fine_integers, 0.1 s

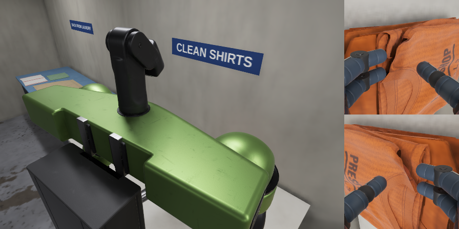R 522 -86 119, 63 8 -77, -76 -9 -64, 33, tips 0 -26 145, 12 25 147, -12 25 147. L 524 132 121, 64 -1 -77, 77 -6 64, 34, tips 0 26 145, 12 -25 146, -12 -25 146. Base. Camera -230 -293 1017, 70 51 -50, 59 -81 -1
52177,-8551,11867,-19089,16958,-6095,3315,0,-2570,14548,1151,2450,14653,-1151,2459,14657,52437,13186,12097,18777,17687,6723,3362,0,2589,14548,1152,-2481,14629,-1152,-2485,14646,0,0,0

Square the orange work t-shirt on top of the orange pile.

53074,-8674,11703,-19350,16596,-5953,3370,0,-2664,14570,1151,2482,14661,-1151,2492,14664,53619,13474,12235,19105,17458,7061,3407,0,2613,14554,1152,-2513,14637,-1151,-2517,14653,-7,-1,0
